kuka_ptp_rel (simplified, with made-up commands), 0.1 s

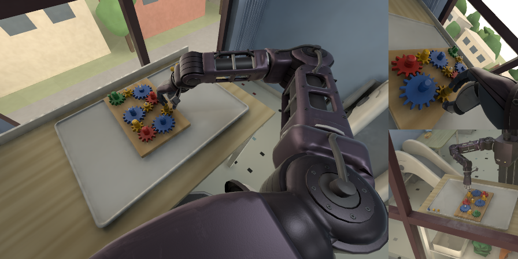R joints 83 52 -88 121 61 -60 41, 472 -91 89, 0 0 -100, 82 57 0, 29, tips 13 18 105, 20 60 105, 5 60 105, -8 34 53, -18 33 47. Torso joints 549. Base. Camera 112 -30 495, 47 -21 -86, -41 -91 0

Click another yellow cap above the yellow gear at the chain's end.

PTP_REL {A1 -1.21, A2 0.17, A3 -0.38, A4 -0.27, A5 -1.28, A6 0.90, A7 0.01}
SET_little({little_x -0.7, little_y 0.2, little_z 1.1})
